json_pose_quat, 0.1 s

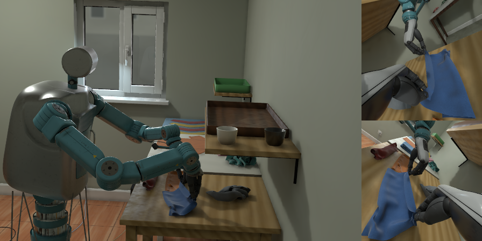R 614 -140 79, 2 5 -100, 39 92 5, 0, tips 14 39 125, 18 51 126, 6 49 127. L 565 33 68, 4 -5 -100, -67 74 -6, 0, tips 15 -42 123, 20 -56 125, 4 -52 123. Base. Camera 614 -1772 710, -4 98 -21, 100 4 4
{"right": {"position": [0.614, -0.140, 0.079], "rotation": [0.003, 0.198, 0.980, 0.027], "gripper": 0.000, "thumb": [0.014, 0.039, 0.125], "index": [0.018, 0.051, 0.126], "middle": [0.006, 0.049, 0.127]}, "left": {"position": [0.565, 0.033, 0.068], "rotation": [0.012, -0.357, 0.933, -0.030], "gripper": 0.000, "thumb": [0.015, -0.042, 0.123], "index": [0.020, -0.056, 0.125], "middle": [0.004, -0.052, 0.123]}, "base": [0.000, 0.000, 0.000]}

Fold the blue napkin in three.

{"right": {"position": [0.624, -0.139, 0.068], "rotation": [0.005, 0.199, 0.980, 0.026], "thumb": [0.018, 0.064, 0.115], "index": [0.019, 0.036, 0.119], "middle": [0.005, 0.040, 0.121]}, "left": {"position": [0.573, 0.034, 0.058], "rotation": [0.012, -0.357, 0.934, -0.030], "thumb": [0.018, -0.058, 0.116], "index": [0.020, -0.042, 0.120], "middle": [0.004, -0.049, 0.122]}}
